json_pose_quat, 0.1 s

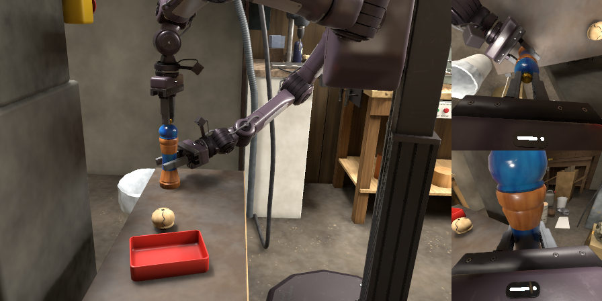R 553 168 793, 62 76 -17, 77 -63 0, 40. L 542 154 923, 0 1 -100, 5 100 1, 20. Base. Camera 101 1129 1195, 25 -91 -32, -96 -28 3
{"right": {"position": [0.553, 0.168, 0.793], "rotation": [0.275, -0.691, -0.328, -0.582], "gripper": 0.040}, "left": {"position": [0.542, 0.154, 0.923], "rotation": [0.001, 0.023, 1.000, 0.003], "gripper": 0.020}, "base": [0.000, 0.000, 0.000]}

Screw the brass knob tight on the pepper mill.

{"right": {"position": [0.552, 0.168, 0.794], "gripper": 0.030}, "left": {"position": [0.541, 0.154, 0.923], "rotation": [0.000, 0.119, 0.993, 0.002], "gripper": 0.000}}
